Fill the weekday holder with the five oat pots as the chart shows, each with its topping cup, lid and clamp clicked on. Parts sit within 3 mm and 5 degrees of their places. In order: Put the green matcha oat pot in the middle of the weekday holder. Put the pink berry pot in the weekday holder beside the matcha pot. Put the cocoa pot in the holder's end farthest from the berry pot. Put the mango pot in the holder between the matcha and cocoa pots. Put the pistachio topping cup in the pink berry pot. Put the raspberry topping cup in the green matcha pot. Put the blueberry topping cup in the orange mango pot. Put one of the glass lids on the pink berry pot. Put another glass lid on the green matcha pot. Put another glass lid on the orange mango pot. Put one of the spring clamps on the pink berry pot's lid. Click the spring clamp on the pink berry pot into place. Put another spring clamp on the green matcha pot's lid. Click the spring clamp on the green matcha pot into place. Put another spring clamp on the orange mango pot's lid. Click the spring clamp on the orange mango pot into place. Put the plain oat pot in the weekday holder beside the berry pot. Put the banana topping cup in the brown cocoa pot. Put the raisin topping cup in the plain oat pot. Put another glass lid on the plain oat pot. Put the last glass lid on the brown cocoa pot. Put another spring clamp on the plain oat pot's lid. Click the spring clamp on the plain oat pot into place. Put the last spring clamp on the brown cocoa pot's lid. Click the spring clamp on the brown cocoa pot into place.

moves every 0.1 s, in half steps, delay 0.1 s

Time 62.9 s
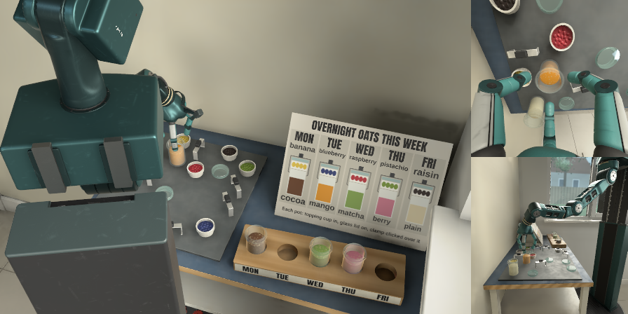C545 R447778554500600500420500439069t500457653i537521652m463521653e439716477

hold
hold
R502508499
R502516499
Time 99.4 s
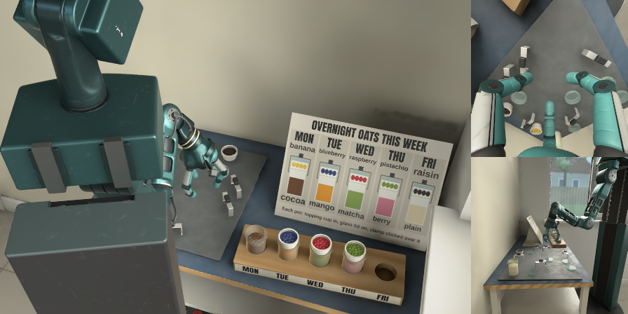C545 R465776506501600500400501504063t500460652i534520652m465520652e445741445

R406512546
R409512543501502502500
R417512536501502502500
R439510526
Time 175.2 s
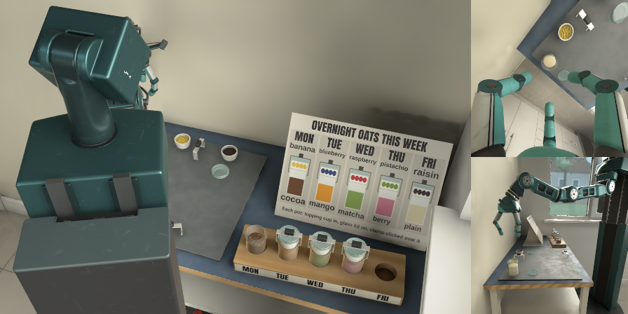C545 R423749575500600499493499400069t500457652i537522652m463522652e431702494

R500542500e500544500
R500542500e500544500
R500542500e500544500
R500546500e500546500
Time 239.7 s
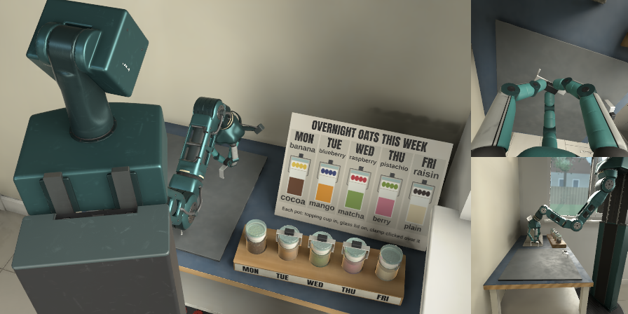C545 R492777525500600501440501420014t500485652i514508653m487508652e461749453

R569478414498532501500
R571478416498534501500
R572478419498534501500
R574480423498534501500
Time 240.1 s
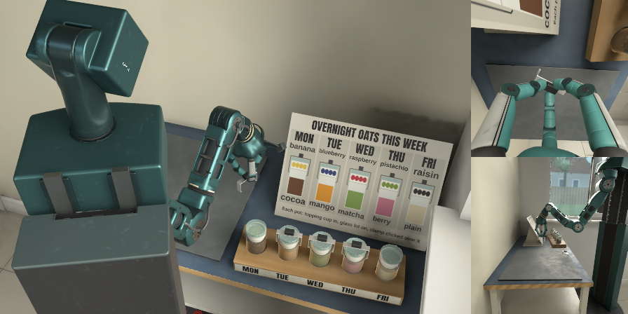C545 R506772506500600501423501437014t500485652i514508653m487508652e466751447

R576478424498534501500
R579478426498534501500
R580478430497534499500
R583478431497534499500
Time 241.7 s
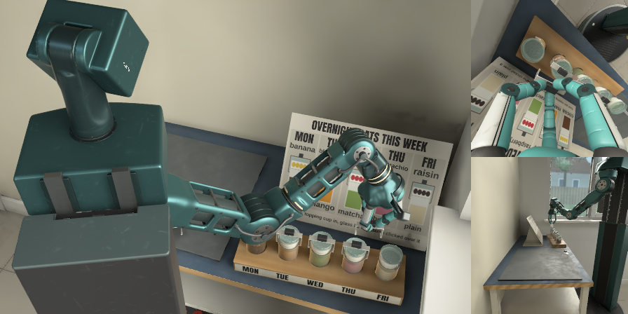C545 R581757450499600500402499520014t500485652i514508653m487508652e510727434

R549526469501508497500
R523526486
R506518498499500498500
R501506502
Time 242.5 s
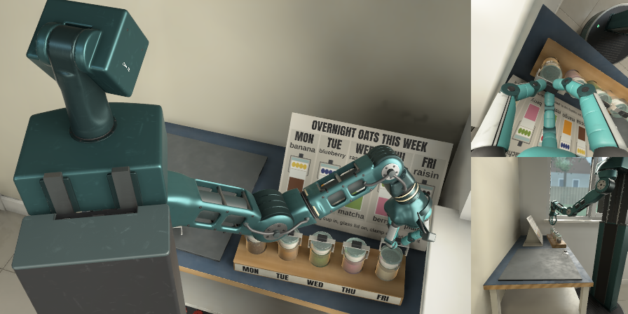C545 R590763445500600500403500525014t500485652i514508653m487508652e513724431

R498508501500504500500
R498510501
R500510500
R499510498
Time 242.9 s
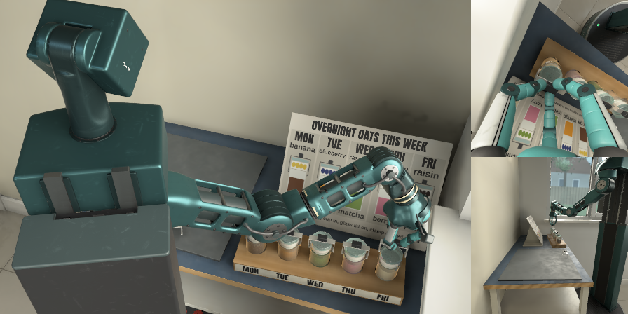C545 R590765445500600500404500527014t500485652i514508653m487508652e512725431

R499510498
R500510500
R500510500
R500508500
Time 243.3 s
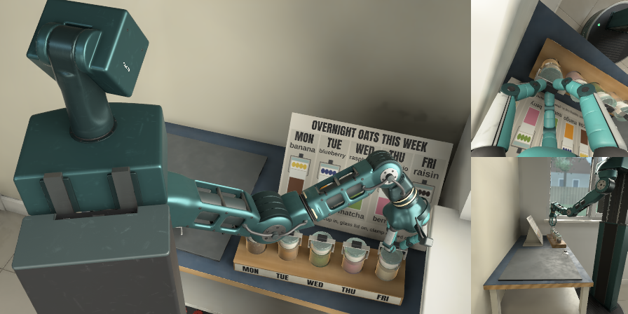C545 R590767445500600500404500527014t500485652i514508653m487508652e512725431

R500508500
R500510500
R498512501
R498510501
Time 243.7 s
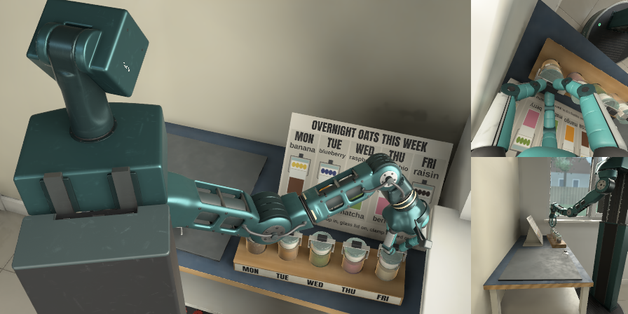C545 R590769445500600500404500527014t500485652i514508653m487508652e511726431

R500510500
R500510500
R499510498
R499510498
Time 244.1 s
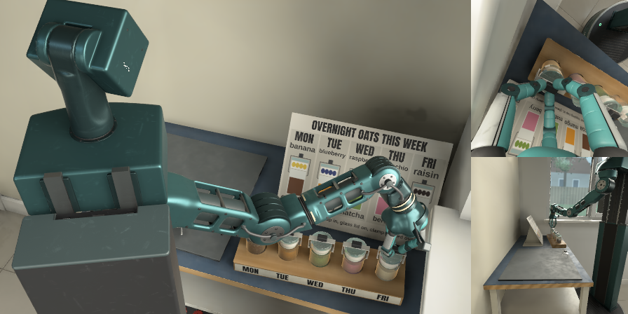C545 R590771445500600500404500527014t500485652i514508653m487508652e511726431

R500510500
hold
hold
Rt500502499i495497498m504497498
Rt500501499i498499499m501499499
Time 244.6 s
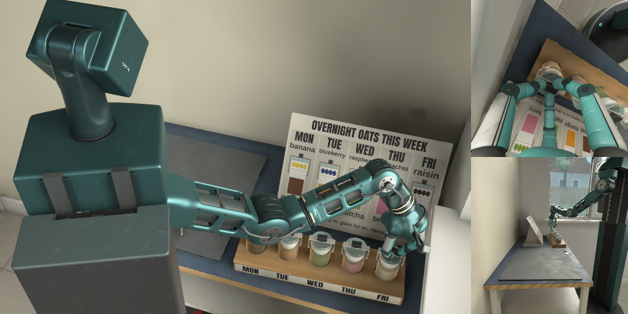C545 R590773445500600500404500527016t500484651i515508653m486508652e511726431

Rt500499500i501500500m499500500
Rt500498500i501501500m499501500
Rt500498500i502501500m498501500
Rt500498500
Rt500499500
hold
R500498500
R500496500
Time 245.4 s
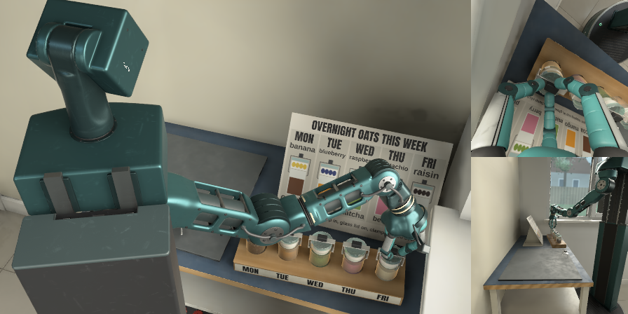C545 R590773445500600500404500527020t500482651i516509653m484509652e511726431

R500492500i501501500m498501500
R500482500t500499501
R498474501t500501501i497498500m503499500
R496478501t500503501i495497500m504498500
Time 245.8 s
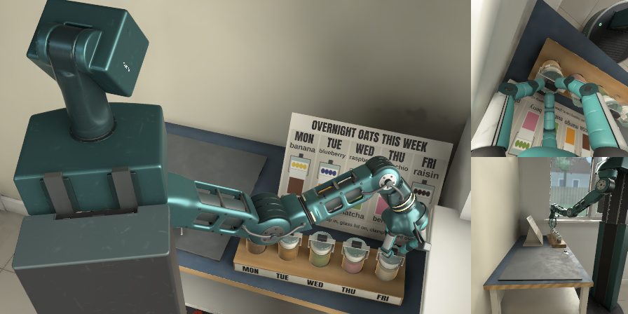C545 R590769445500600500404500527021t500482652i516510653m484509652e511726431

R494488502t500504500m504498500
Rt500505500i495497500m505497500
Rt500505500i495497500
R500502500t500505500i495497500m505497500
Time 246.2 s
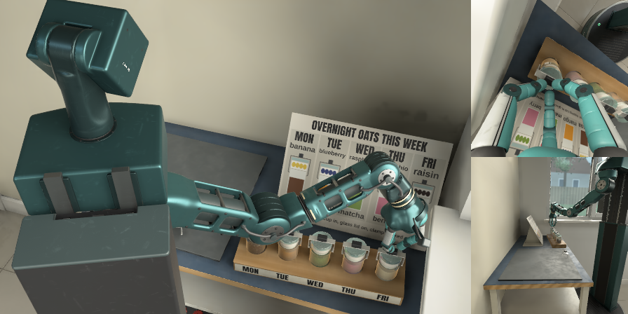C545 R589768445500600500404500527008t500487652i510506653m489506653e511726431

R500504500t500505500i495497500m505497500
R500504500t500505500i495497499m505497500
R499506498t500505500m505497499
R497510499t500504498i494496497m506497497
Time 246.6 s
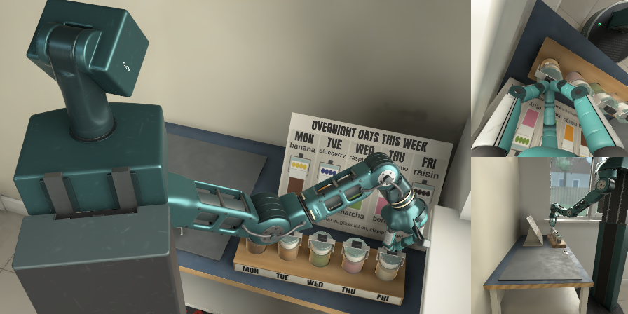C545 R589769445500600500404500527000t500492653i507504654m493504654e511726431

R497514499t500505497i492496496m507496496
R498516501
R498522501t500505498
R498528501
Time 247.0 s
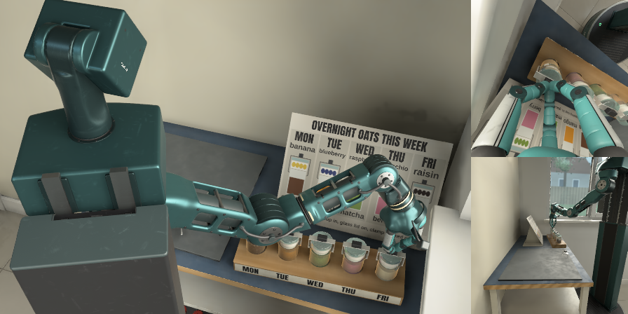C545 R589769445501600500404501527000t500492653i506504653m493504653e511727431

R498534501
R496536501t500508496i489494494m510494494
R496538501t500516491i479488486m520489486
Rt500523486i471483478m528484478
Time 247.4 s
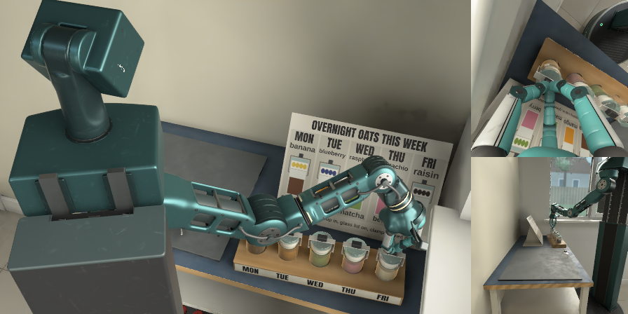C545 R589770445502600500404502527000t500493652i506503652m494503652e510727431

Rt500522486
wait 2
R499524503
R501510504
R503496503
R503484503
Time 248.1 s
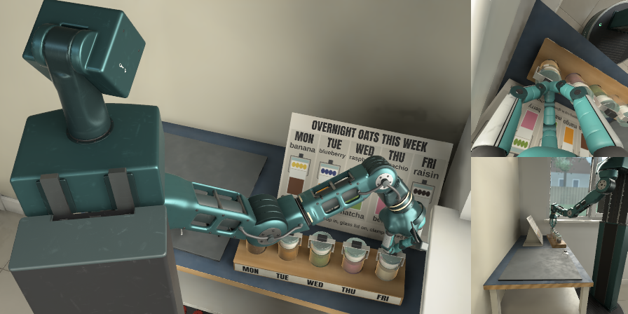C545 R589770445500600500404500527000t500494652i505503653m494503652e511727431

R501482502
Ri472484477
hold
hold
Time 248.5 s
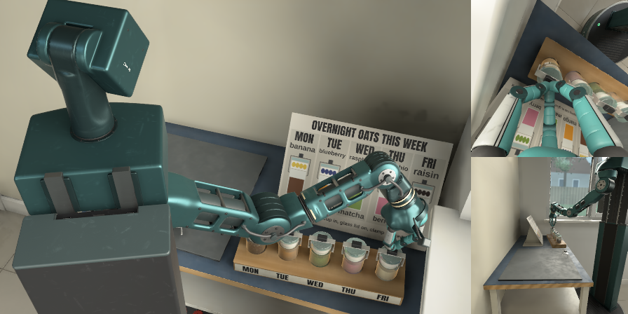C545 R589767445500600500404500527000t500494652i505503653m494503652e511726431

hold
R500492500t500518489i475486481m524486482e500492500
R500476500t500512493i483490488m516491489e500476500
R500460500t500505497i491495495m508496495e500462500
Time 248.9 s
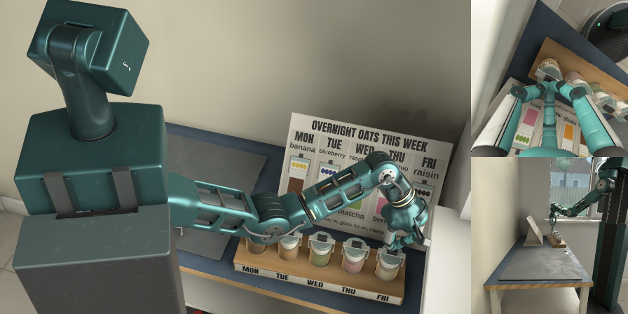C545 R589766445500600500404500527000t500493652i505503653m494503652e511724431

R499450498t500502498i495497497m504498497e502456499
R500450500t500502498i495497497e500456500
R500456500i495497497e500458500
R498460501i495497497e500460500
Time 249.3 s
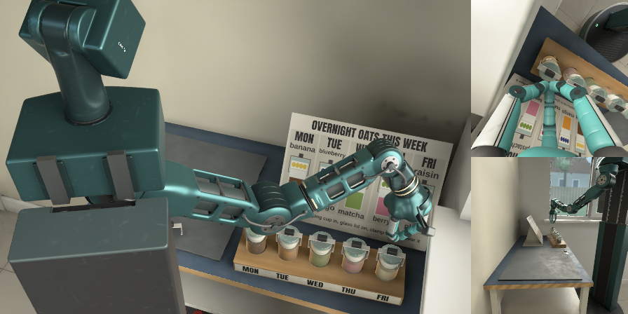C545 R589756445500600500404500527000t500492652i506504653m493504653e512714431

R498460501e500460500
R500460500m504498497e500460500
R500464500e500462500
R500476500e497466499
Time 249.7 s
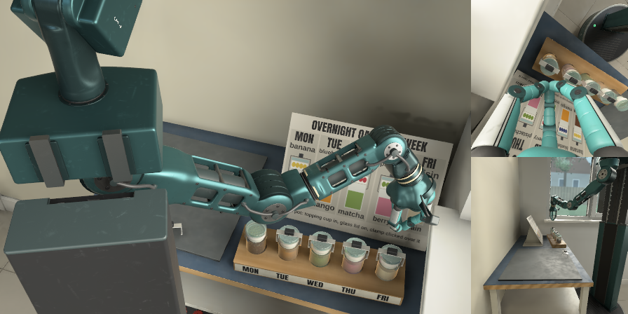C545 R589747445500600500404500527000t500492652i506504653m493504652e512706431

hold
hold
R500500500
Ri496497497
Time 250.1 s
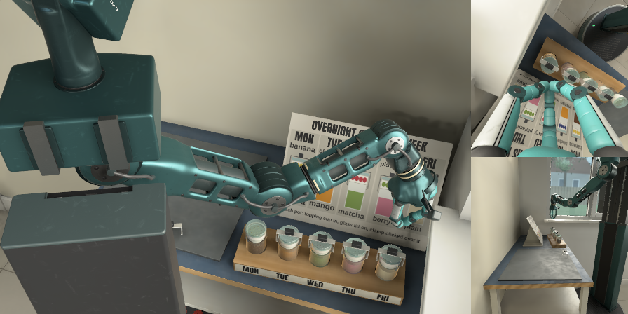C545 R589745445500600500404500527000t500492652i506504653m493504652e511704431

hold
R496500499
R484502503
R467506509
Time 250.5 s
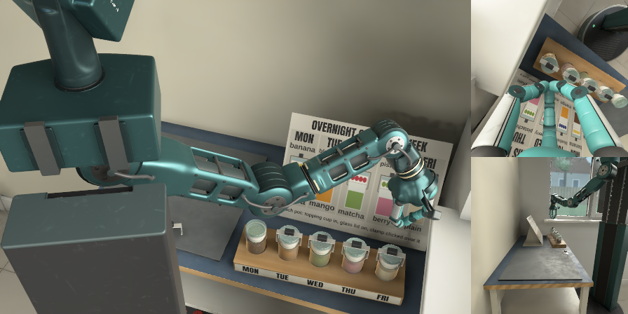C545 R589745445500600500404500527000t500492652i506504653m493504652e510705431

R442512517
R421518522500498500500t500502499i496498498
R407522524500496500500t500497499i502501499m498501499
R401524526501494502500t500488500i510506500m490506500
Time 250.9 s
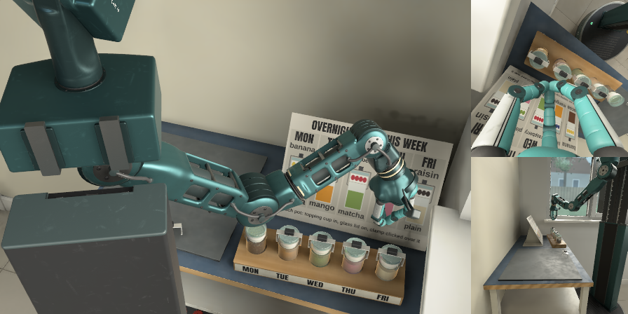C545 R575748449501600500403501526000t500491652i507504653m493504652e499717432

R401526526501494502500t500485500i515508500m486508501
R401526526499494503500
R401528526499492503500i507504501m494504501
R401526526501492502500t500499500i502501500
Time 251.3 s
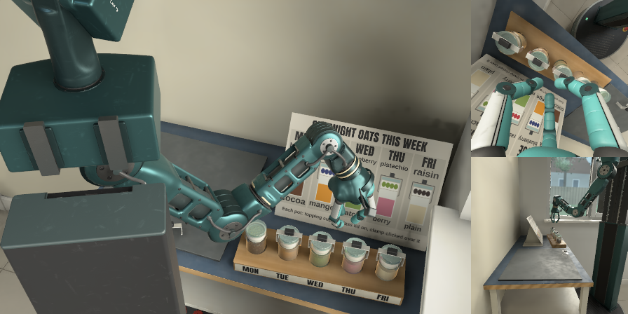C545 R554753454500600500402500522029t500477652i520511652m480511652e483728431

R401526526500492500500
R402526528500492500500m501500500
R401526526501490502500
R401526526501490502500t500501501
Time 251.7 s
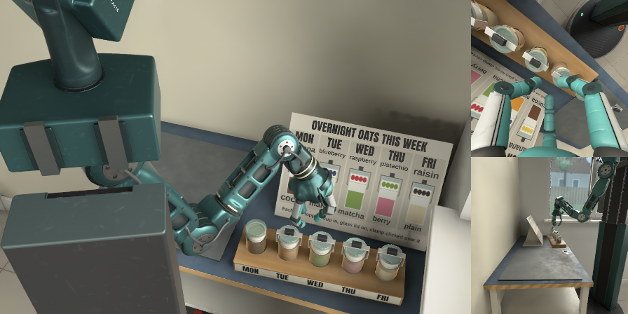C545 R533759460501600500401501515030t500476652i520512652m480512653e467735428

R401526526499490503500i499500500
R401526526499490503500
R401526526501490502500t500501500m501500500
R401526526501490502500
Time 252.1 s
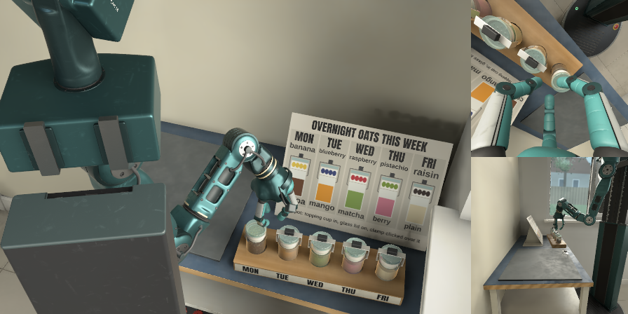C545 R511764466501600500400501508029t500477653i520511652m480512653e454738422

R401526526501492502500
R401526526501492502500
R404528527501492502500
R404528527501492502500
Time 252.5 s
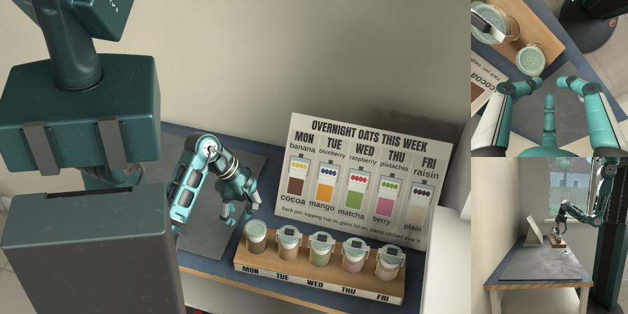C545 R490770471501600500400501501028t500478653i520511652m481511653e446739416

R401530526501492502500
R401530526501494502500
R403532526501496502500
R407534524501496502500
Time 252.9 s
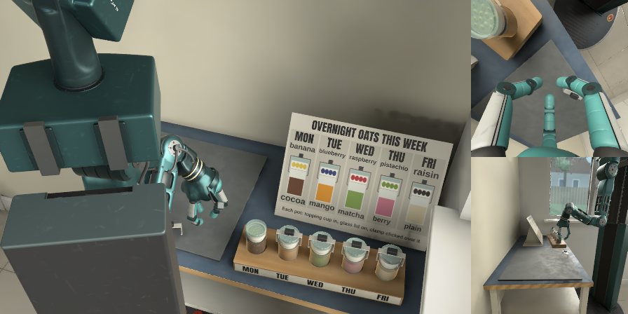C545 R469776477501600500400501496028t500478653i520511652m481511653e445740414

R413536524
R425534522501498502500
R450530514
R473522509
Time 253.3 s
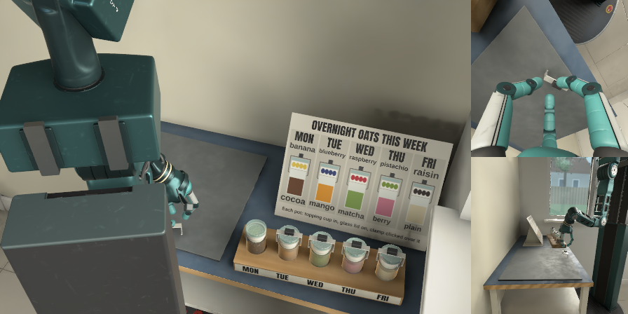C545 R451784482501600500400501494028t500478653i520511652m481511653e443739417

R490510503
R498502501
hold
hold
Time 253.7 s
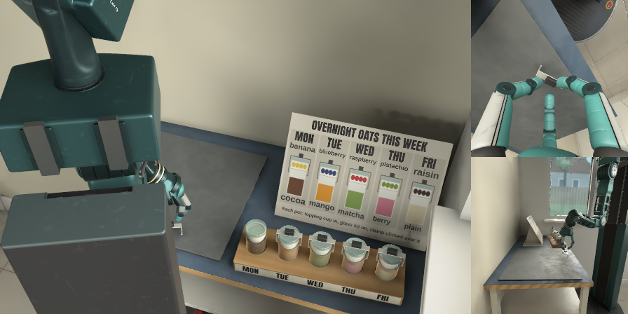C545 R449786482501600501400501494028t500478653i520511652m481511653e443739417

R502510499498498501500
R502520499
R502524499
R500522500
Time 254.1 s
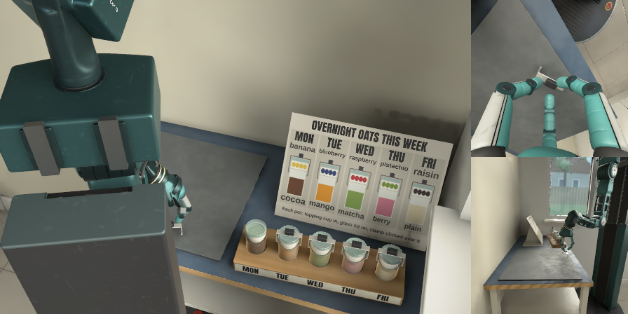C545 R449789482500600500400500493028t500478653i520511652m481511653e443739417

R500514500
hold
hold
Rt500503500i498499500m503499500
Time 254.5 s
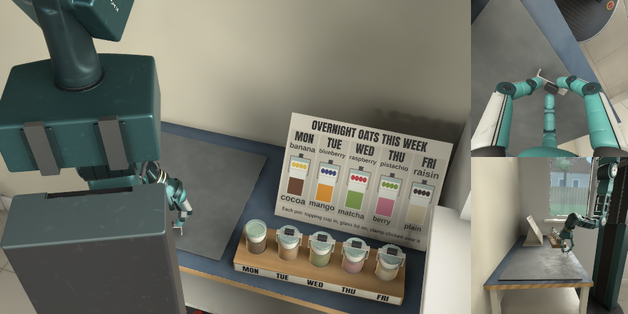C545 R450791482500600500400500493028t500478653i520511652m481511653e443739416

Rt500506500i496498500m504497500
Ri496498500
Rt500506500i496498500m505497500
Ri496497500m505497500
Rt500501500i498499500m502499500
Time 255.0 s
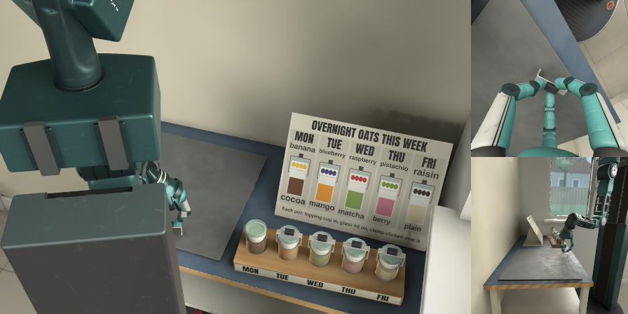C545 R450791482500600500400500493016t500485653i515509653m486508653e443739416

Rt500504498i496497498m504497498
Rt500506497i493496496m507496496
hold
Rt500506498i493496497m507496496
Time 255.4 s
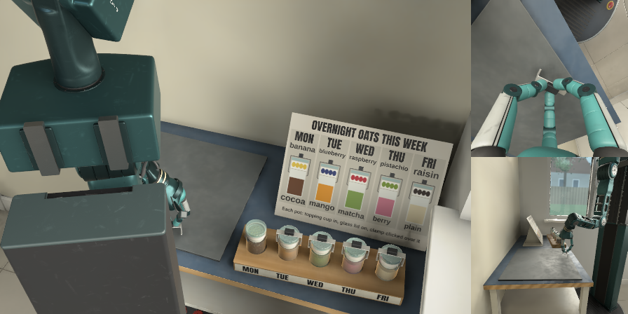C545 R450791482500600500400500493013t500487652i514508652m487508652e443739416

hold
hold
R502486499
R510468497
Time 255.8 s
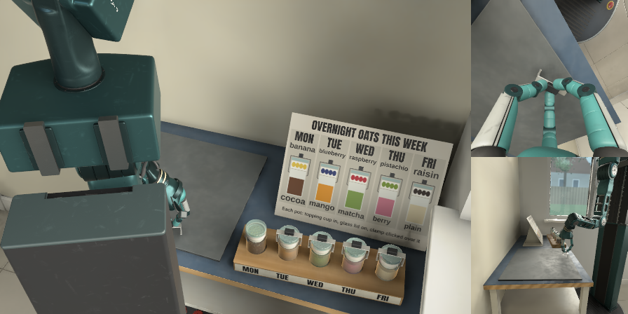C545 R450790482500600500400500493012t500487653i514508652m487507652e443739416

R529448493501502502500
R550436486498504501500
R572432481500508500500
R583438477500512500500
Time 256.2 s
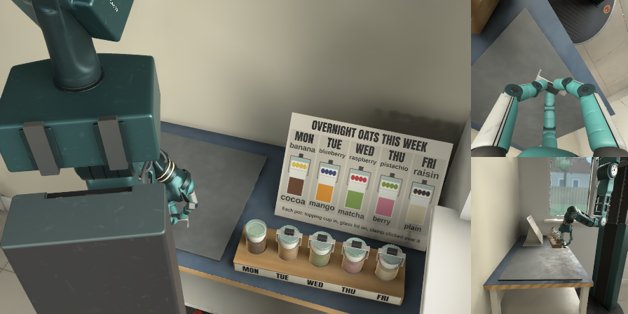C545 R460777479499600500400499497012t500487653i514508652m487507652e444739416

R590446473500516500500
R594450473499518498500
R598452472499520498500
R598456472499520498500
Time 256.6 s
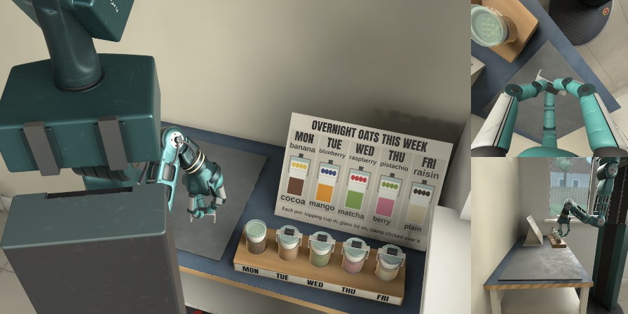C545 R480766473499600500400499510012t500487653i514508652m487507652e447739419

R599462474497520499500
R601466473497518499500
R594480473499514498500
R583496477499510498500
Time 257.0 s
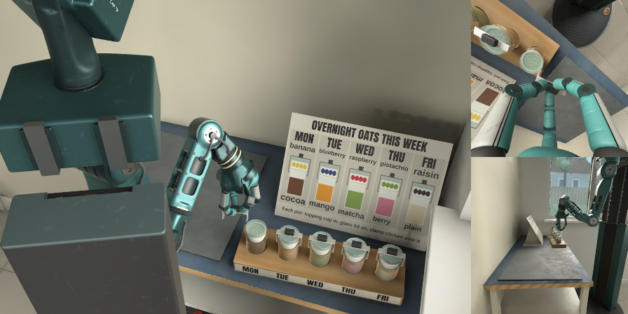C545 R501759467499600500403499522012t500487653i514508652m487507652e454738425

R554514484
R525522494499502498500
R508516498
hold
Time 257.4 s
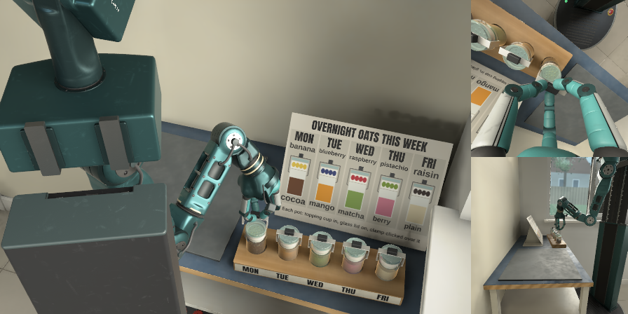C545 R508762465499600500403499525012t500487653i514508652m487507652e456738425

hold
R501502502
R503504501500502500500
R503506501500504500500
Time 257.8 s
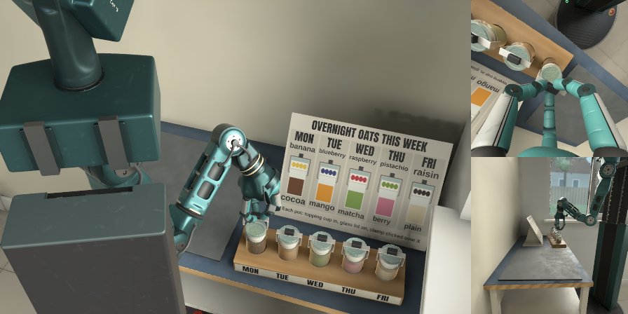C545 R509763465499600500403499525012t500487653i514508652m487507652e456738425

R503508501
R501510502
R500512500
R500510500
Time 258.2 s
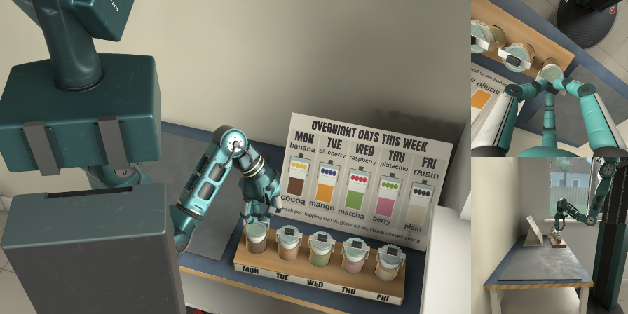C545 R509765465499600500404499526012t500487653i514508652m487507652e456738425

R500510500
R498510501
R498510501
R499510498
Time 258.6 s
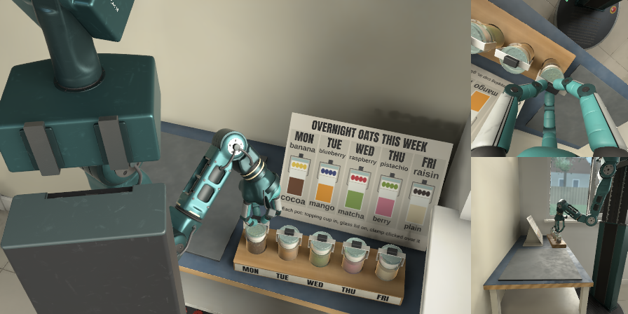C545 R509767466499600500404499526012t500487653i514508652m487507652e455738424

R499512498i492496496m506497497
R500512500
R500510500
R500510500
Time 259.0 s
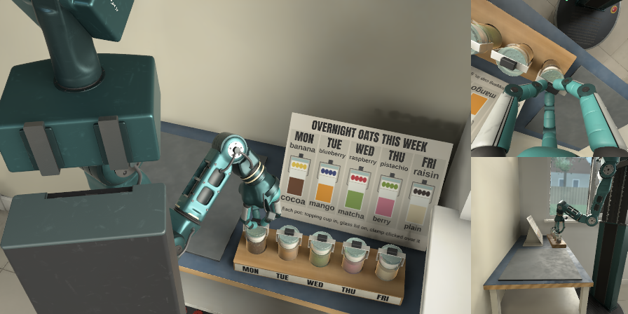C545 R509770465499600500404499526012t500487653i514508652m487508652e454738423

R500510500
R500510500
R500510500
R500510500
